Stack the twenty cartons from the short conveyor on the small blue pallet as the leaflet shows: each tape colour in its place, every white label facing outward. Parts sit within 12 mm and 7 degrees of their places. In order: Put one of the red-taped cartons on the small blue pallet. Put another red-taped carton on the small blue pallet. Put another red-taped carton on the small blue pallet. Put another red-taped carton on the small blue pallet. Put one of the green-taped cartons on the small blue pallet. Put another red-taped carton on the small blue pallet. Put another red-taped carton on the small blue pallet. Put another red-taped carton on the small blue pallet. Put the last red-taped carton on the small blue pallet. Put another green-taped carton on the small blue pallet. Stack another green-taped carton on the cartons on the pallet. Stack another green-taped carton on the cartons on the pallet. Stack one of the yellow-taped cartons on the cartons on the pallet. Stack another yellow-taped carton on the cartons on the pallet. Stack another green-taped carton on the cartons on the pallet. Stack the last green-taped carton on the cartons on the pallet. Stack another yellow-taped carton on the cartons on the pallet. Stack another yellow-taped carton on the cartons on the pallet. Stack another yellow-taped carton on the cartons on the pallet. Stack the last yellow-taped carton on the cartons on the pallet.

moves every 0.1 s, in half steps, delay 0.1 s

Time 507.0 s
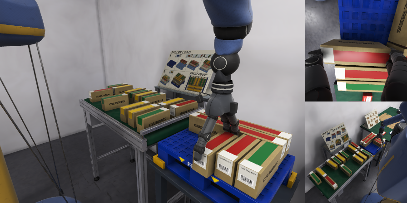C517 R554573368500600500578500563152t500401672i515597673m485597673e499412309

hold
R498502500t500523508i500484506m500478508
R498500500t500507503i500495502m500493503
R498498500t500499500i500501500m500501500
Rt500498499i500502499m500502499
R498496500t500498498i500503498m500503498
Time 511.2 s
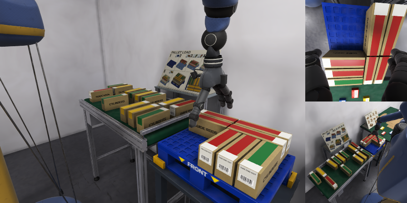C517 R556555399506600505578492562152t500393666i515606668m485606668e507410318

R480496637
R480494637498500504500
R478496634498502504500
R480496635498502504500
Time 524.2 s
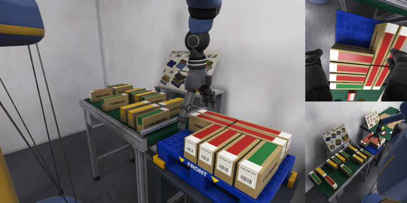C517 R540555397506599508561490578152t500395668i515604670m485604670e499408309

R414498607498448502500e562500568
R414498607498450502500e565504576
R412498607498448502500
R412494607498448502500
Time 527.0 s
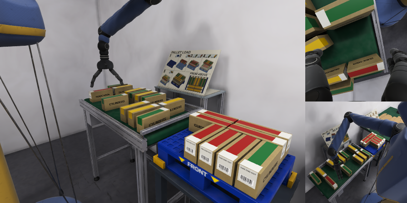C517 R415555550499600499407499464152t500395668i515604670m485604669e497423505

R425502587502458500500e420496575
R444508565502468500500e439504552
R463510544502478500500e458508533
R481510521502490500500
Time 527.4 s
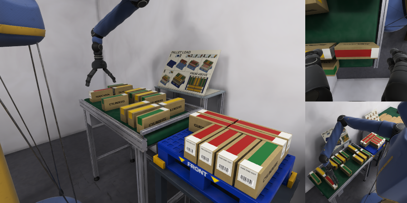C517 R401557566500600499420499439152t500395668i515604670m485604669e482423517

R492508506502496500500
hold
hold
R498498500
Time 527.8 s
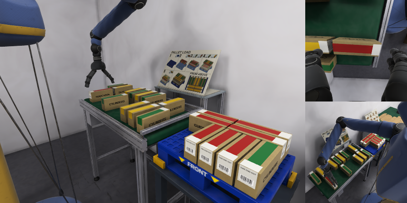C517 R399558568500600500423500437152t500395668i515604670m485604669e481423518

hold
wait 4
R498498496
hold
hold
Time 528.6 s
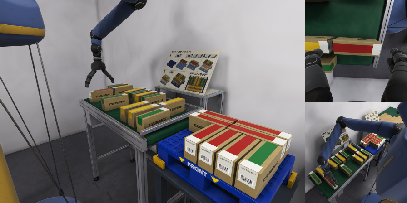C517 R399559568500600500422500437152t500395668i515604670m485604669e482424518

hold
R494504496
R490514493498500502500
R485526491
R485534491498500504500
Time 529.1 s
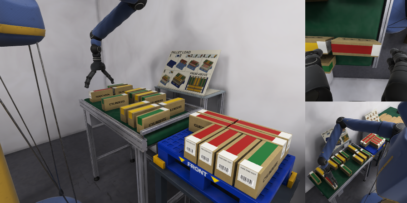C517 R398561567499600499422498437152t500395668i515604670m485604669e481426518

R490536493
R494536494
R494528496500500500500
R494520496
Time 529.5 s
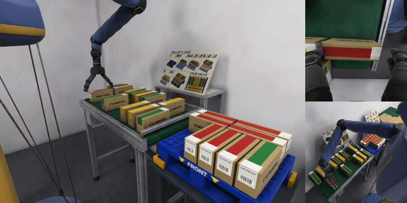C517 R397569566497600498422497437152t500394667i515604670m485604669e480432518

R489512491
R485508487t500503503
R483502485t500506505
R481498485t500509506
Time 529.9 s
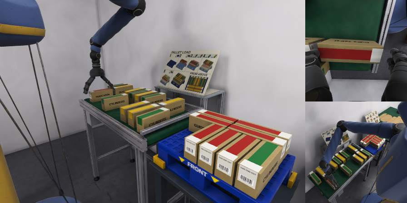C517 R395571565499600499422498437152t500387663i515604670m485604669e479433518

R485490489t500512507
R492480494t500512507e504490500
R498470498t500511506e508478500
R502464502500500500500t500507504
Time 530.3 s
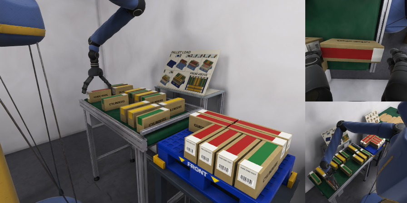C517 R394568564498600499422498437152t500396669i515604670m485604669e479431518

R506466506502500498500t500502501
R508470508502500496500t500496498
R506482506t500494497
Rt500495497
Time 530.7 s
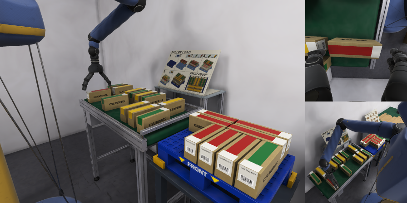C517 R395562565500600500422500437152t500399670i515604670m485604669e480426519

R500496500
R498496500
hold
hold
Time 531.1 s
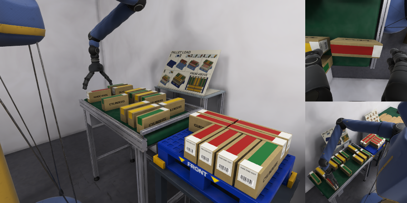C517 R396562565500600500422499437152t500395668i515604670m485604669e480426519

R496504498502500498500
R496512498
R496524498
R498534500
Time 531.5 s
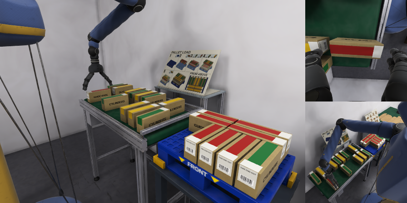C517 R395564565501600500423501437152t500395668i515604670m485604669e479428519

R498538500
R498536500
R496526498
R496516498
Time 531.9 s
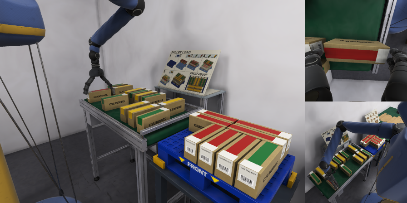C517 R395572565500600500422500437152t500395668i515604670m485604669e477434519

R498506498
hold
hold
hold
